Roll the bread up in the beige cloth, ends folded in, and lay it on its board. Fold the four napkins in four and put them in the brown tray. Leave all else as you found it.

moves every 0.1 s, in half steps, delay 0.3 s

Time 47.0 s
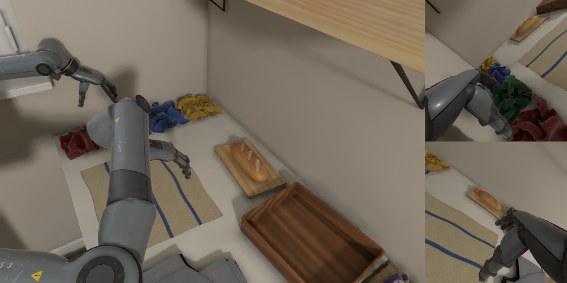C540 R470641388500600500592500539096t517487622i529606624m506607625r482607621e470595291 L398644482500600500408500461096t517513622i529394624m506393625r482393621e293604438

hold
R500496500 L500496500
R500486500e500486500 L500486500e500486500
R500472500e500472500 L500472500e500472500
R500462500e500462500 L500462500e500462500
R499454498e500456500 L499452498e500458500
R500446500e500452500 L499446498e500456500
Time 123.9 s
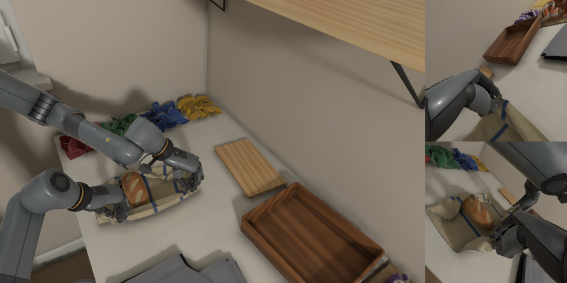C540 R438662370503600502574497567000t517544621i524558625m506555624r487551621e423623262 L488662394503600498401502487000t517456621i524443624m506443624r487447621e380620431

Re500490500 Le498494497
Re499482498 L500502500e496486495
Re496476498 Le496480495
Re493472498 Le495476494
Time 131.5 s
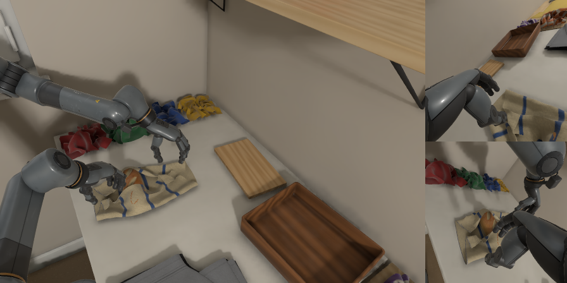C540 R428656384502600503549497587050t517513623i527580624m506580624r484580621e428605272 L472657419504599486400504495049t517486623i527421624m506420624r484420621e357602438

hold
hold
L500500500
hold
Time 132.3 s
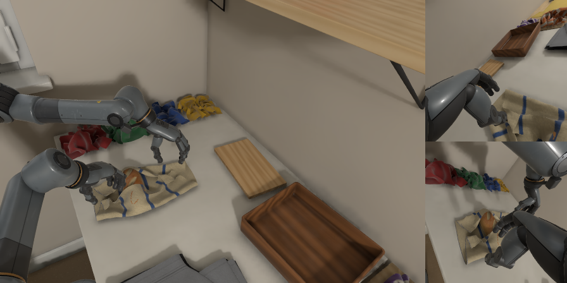C540 R428656384502600503549497587050t517513623i527580624m506580624r484580621e428605272 L472657419504599486400503495049t517486623i527421624m506420624r484420621e357611422

R487506513500468500500t500501500m500498500 L519482548509492496500
R486508511500468500500t500504500i500498500m500499500 L518480547509492496500
R487508510500470503500t500499500m500498500r500499500 L517480545509492496500
R486508511500470503500t500499500m500499500e539476518 L517480545509492496500
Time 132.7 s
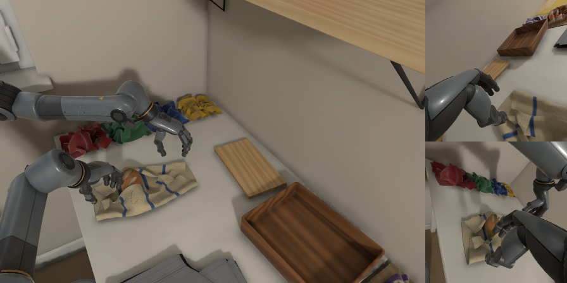C540 R426657386501600502532497595047t517516624i526579625m506579624r485579621e434602273 L475654427507599492401506491049t517486623i527421624m506420624r484420621e359610424

R487510513498468501500t500499500m500501500r500498500 L518480547508494494500
R488512514500468500500i500499500m500499500r500499500 L518480547508494494500
R485516517500470500500m500499500 L518480547509492496500
R485522517498470501500 L518480547509492496500
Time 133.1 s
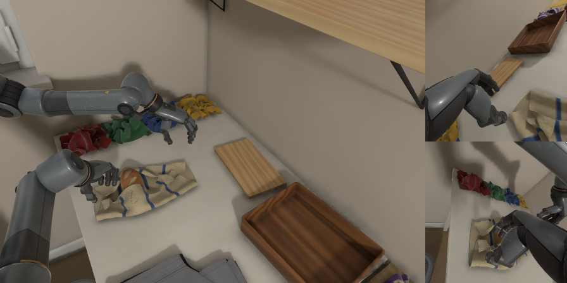C540 R423659388500600502512498599045t517516624i526578625m506578624r485578621e440599276 L479650436510599498401510486049t517486623i527421624m506420624r484420621e361609426

R485526517498470501500 L518480547509492496500
R488530514500470500500 L518480547509492496500
R490536513500470500500 L518480547509492496500
R491542512501482502500 L517482545509492496500
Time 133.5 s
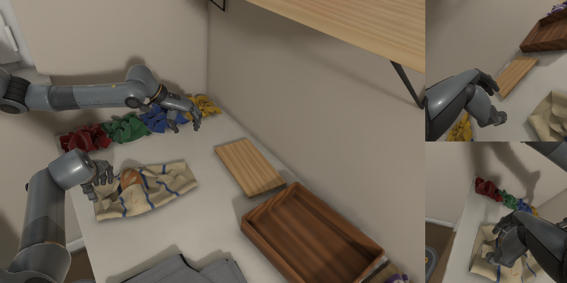C540 R420663391500600501488499599045t517516624i526577625m506577624r485577621e447595282 L483645447514599505403515482049t517486623i527421624m506420624r484420621e364607428

R492542509501494502500 L516482543509492496500
R494526502500498500500 L509488526
L503494508
R500500500
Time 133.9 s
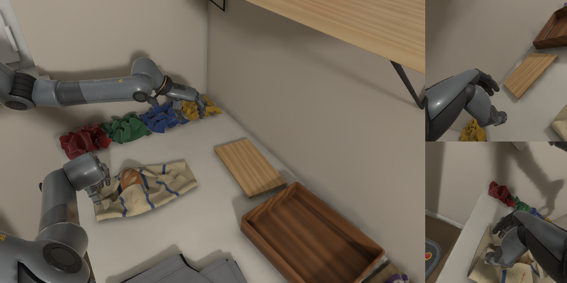C540 R417672395499600501469498595045t517516624i526577625m506577624r485577621e449593291 L487641458517598513405519477049t517486623i527421624m506420624r484420621e369605430

hold
R500502500
R497518500
R493532498
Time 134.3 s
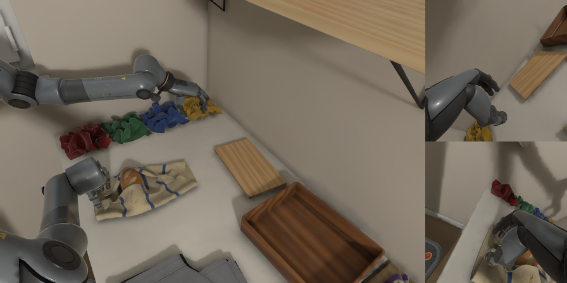C540 R417674395499600501468499595045t517516624i526577625m506577624r485577621e449593292 L488640461517597515405521476049t517486623i527421624m506420624r484420621e370605431

R493526498
R499512498
R500510497t501501500
R500508497t501502500
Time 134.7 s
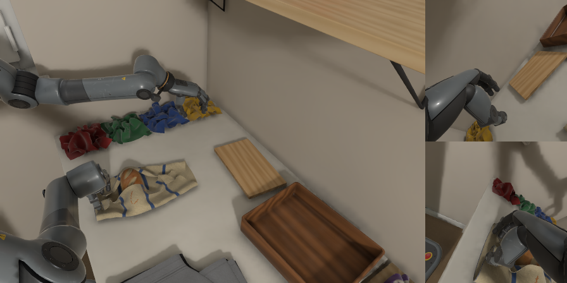C540 R416678395499600501468499595045t517516624i526577625m506577624r485577621e447595292 L488640461517597515405521476049t517486623i527421624m506420624r484420621e370605431

hold
Rm500501501
R500506497
Rt501503501i500498500m500499501r500498500
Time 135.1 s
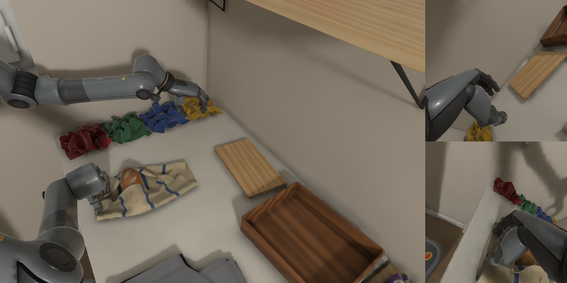C540 R416679395500600501468499595045t516515623i526577625m506577624r485577621e447595293 L488640461518597515405521476049t517486623i527421624m506420624r484420621e370605431

Rt501506500i500496500m500499500r501493500
Rt501512498i499493499m500497499
Rt502518497i499491498m500495499r501494500
Rt501515497i499492498m500494499
Rt501510498i500494499m500495500r500497500
